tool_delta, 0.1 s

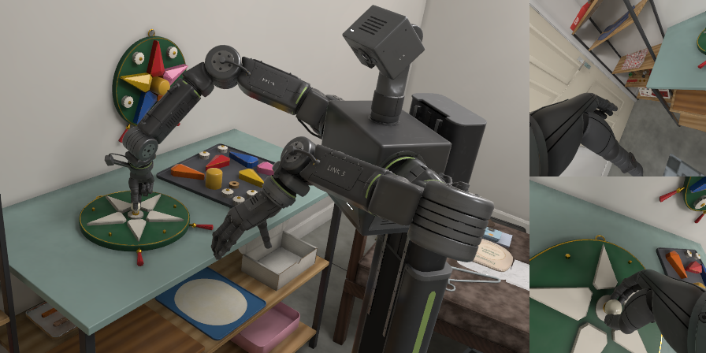R -276 781 1340, 5 94 -34, -13 34 93, 21, tips 12 22 105, 20 55 105, 6 55 105, -8 36 47, -18 35 42. L 18 573 869, 0 100 0, 95 0 30, 81, tips 13 10 103, 18 -89 104, 3 -90 105, -11 -90 102, -24 -88 86. Base. Camera 831, 5 44 90, 99 -10 0

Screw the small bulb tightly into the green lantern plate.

R499501499500495487502t500499500i501502500m500502500r500499500l500500500 L500500500500500500500 B500500500
